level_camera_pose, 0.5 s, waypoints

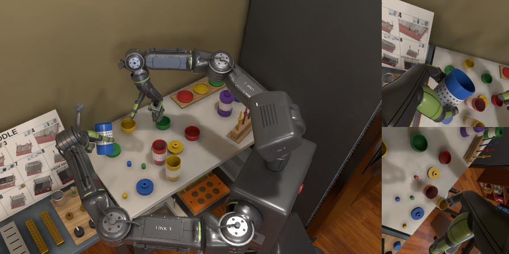R -118 1035 945, -19 73 -65, 75 53 38, 95, tips 15 -9 124, 24 101 126, 6 102 125, -10 40 66, -21 39 59. L -252 1040 837, 68 62 39, 73 -50 -47, 51, tips 17 -12 125, 25 -77 125, 8 -78 125, -10 -43 56, -22 -42 51. Base. Camera 2148, 4 75 66, 100 -5 0
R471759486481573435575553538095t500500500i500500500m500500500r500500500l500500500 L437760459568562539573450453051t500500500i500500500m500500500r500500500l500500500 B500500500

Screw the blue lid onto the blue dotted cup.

R471766482494577436553557563095i500502500 L432757458565563543576450458037t507440472i496533489m498531488
